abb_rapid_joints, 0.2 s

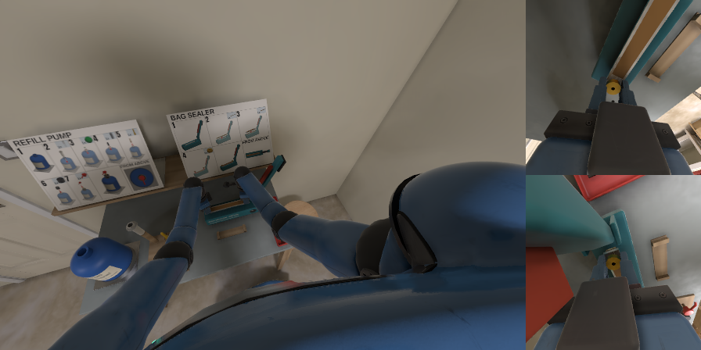R joints -12 27 57 0 -83 116, 577 -110 111, 0 0 -100, -97 24 0, 26. L joints -13 31 50 0 -81 -64, 592 99 112, 0 0 -100, -97 -23 0, 26. Torso joints 830. Base. Camera 99 -26 968, 56 -21 -80, -35 -94 0
T_ROB_R: MoveAbsJ [-12.0,26.8,56.6,0.0,-83.3,116.2], vmax, fine, tool0;
T_ROB_R: g_MoveTo 25.8;
T_ROB_L: MoveAbsJ [-12.8,30.9,50.0,0.0,-80.9,-64.2], vmax, fine, tool0;
T_ROB_L: g_MoveTo 25.6;
Set_torso [830.2];
Set_base [0.0,0.0,0.0];

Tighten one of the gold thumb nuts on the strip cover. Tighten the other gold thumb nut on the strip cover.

T_ROB_R: MoveAbsJ [-12.0,26.8,56.8,0.1,-83.5,118.1], vmax, fine, tool0;
T_ROB_R: g_MoveTo 40.8;
T_ROB_L: MoveAbsJ [-12.8,30.9,49.8,0.0,-80.8,-66.7], vmax, fine, tool0;
T_ROB_L: g_MoveTo 40.6;
Set_base [-0.1,0.0,0.0];
